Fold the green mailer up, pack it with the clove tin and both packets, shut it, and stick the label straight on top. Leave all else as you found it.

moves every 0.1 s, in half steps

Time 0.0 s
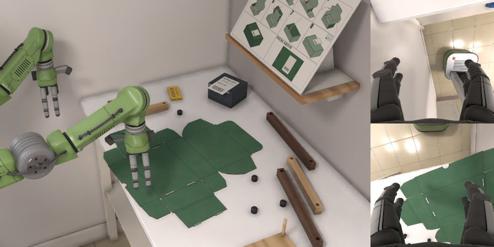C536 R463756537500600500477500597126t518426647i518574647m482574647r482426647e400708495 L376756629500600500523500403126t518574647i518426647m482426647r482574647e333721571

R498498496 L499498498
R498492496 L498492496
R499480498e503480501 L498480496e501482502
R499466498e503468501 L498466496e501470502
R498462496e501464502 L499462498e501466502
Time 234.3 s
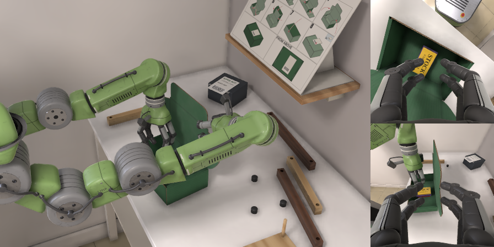C536 R518713537455552573586502551033t518475647i518525646m482526647r482475646e470693466 L476752560501599487412507546034t518524646i518475647m482475646r482525647e403705544

R523458544507486501500e555448536 L466498509486450503500t500497500i500503500m500503500r500497500
R510476524 L464500508484446504500t500497499i500504499m500504499r500496499
R499492507 L460500510484440504500t500501501i500500501m500500501r500500501
L456498512482438505500t500499500i500502500m500502500r500498500
L456502512481438503500t500496500i500506499m500506499r500494499e456510507
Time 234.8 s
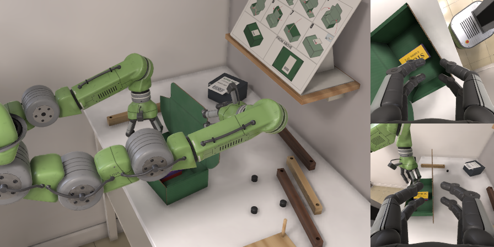C536 R520709541452550572583501555033t518475647i518525646m482526647r482475646e477686470 L467751563508596475400507495028t518522646i518478646m482479646r482521646e393704546

L458510511481438503500t500499500i500501500m500501500r500499500
L458516511484438504500
L460518510484438504500
L466518509486448503500
L480510504490472503500
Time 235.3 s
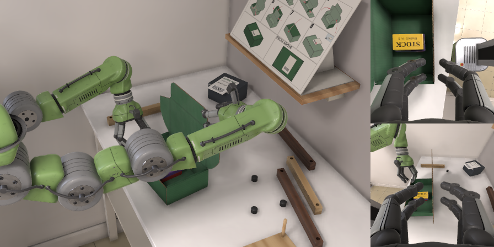C536 R520709541452550572584501555033t518475647i518525646m482526647r482475646e477687470 L458756565521593469416501446026t518521646i518479646m482479646r482520646e380708545

Le503544505
L497498499500500500500
hold
hold
hold
hold
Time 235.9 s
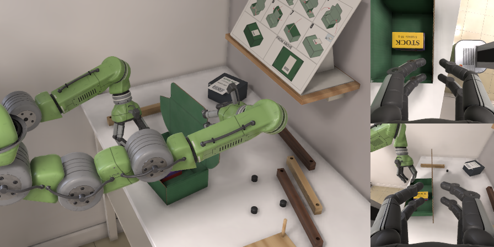C536 R520709541452550572584501555033t518475647i518525646m482526647r482475646e477687470 L458756565521593469416500445026t518521646i518479646m482479646r482520646e379708545

R493496499 L496500497
hold
R495498498
hold
hold
R481508512 L497518490
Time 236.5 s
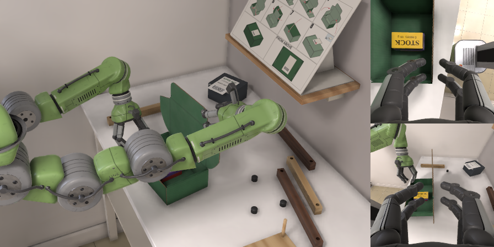C536 R520709541452550572584501555033t518475647i518525646m482526647r482475646e477687470 L458756565520593469416500445026t518521646i518479646m482479646r482520646e379708545

R470520525t500503500i500498500m500497500r500503500 L500536482t500498500i500502500m500502500r500499500
R467524531t500504499i500495499m500494499r500505499 L501542481t500494498i500509497m500509497r500491497
R473520530t500514495i500480493m500479493r500520493 L504536486t500499500i500502500m500502500r500499500
R476520531t500501500i500499500m500498500r500501500 L504534486t500493498i500510497m500510497r500490497
R478518527t500510497i500486496m500485495r500514495 L505530488t500502501i500497501m500497501r500503501
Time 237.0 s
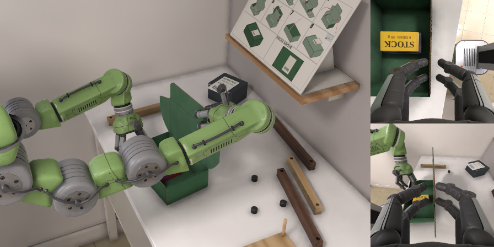C536 R514714549452550572584501555012t518485644i518513643m482513643r482487643e473694474 L459765561520593468416500445017t518518646i518484645m482484645r482516645e378713543

R486510516t500494503i500508504m500508504r500492504 L502518492i500497501r500503501
Rm500507502 Lm500494502
Lt500501501i500497501
R496498497t500502501i500499501m500499501r500501501 Lt500498501i500502501m500501501r500498501
Rt500505500i500495500r500505500 Lt500495500i500504500m500504500r500496500
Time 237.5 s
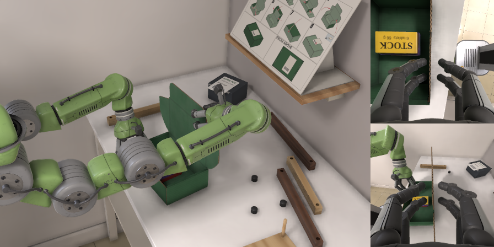C536 R512716551452550572584501555024t518480647i518520647m482520646r482480647e472696475 L459768560520593469416500446021t518519647i518482647m482481647r482518646e378714543

Rt500506500r500506500 Lt500494500i500505500m500505500
Rt500506500i500495500m500495500r500506500 Lt500494500i500505500m500505500r500495500
Rt500505500i500495500m500495500r500505500 Lt500495500i500505500m500505500r500495500
Rt500506500i500495500m500495500r500506500 Lt500495500i500505500m500505500
Rt500506500i500495500m500494500r500506500 Lt500495500i500501500m500505500r500495500
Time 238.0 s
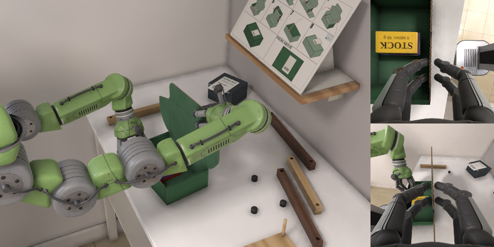C536 R512716551452550572584501555006t518489647i518512647m482512647r482489647e472696475 L459768560520593468416500445006t518510647i518488647m482488647r482512647e378714543

Rt500506500i500495500m500494500r500506500 Lt500495500m500500499r500495500
Rt500505500i500495500m500494500r500505500 Lt500495500m500499500r500495500
Rt500502499i500498499m500497499r500502499 Lt500497500r500495500
Rt500513493i500481490m500480490r500519490 Lt500489494i500518492m500519492r500484492
Rt500525484i500466477m500465476r500534477 Lt500478485i500534479m500535479r500470479
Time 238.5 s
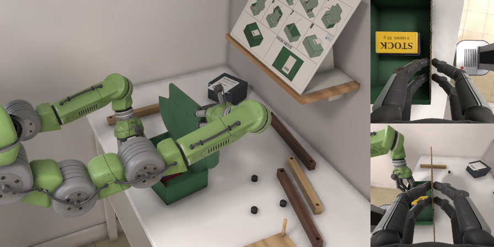C536 R512716551452550572584501555000t518493647i518508647m482509647r482494647e472696475 L459768560520593468416500446000t518504647i518489647m482489647r482505646e378714543

Rt500532478i500458467m500457466r500542466 Lt500471478i500544467m500544467r500462467
Rt500530479 Li500541469m500542468r500463469
Lt500472480i500541470m500542469r500464470
Rr500540468 Lr500464471e510536506
R499496498 L498496501
